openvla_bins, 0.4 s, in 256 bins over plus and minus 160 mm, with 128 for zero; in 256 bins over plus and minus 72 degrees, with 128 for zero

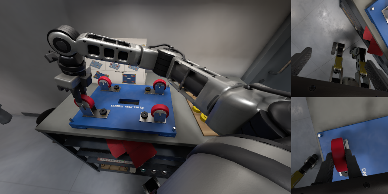R -260 0 392, -26 70 66, 10 -66 74, 24. L -326 61 162, 0 74 67, 83 -37 42, 110. Base. Head -34 42. Camera 1260, 0 -74 -67

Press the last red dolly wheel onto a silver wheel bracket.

129 134 133 128 128 128 1 128 128 128 128 128 128 255 128 128 128 128 128
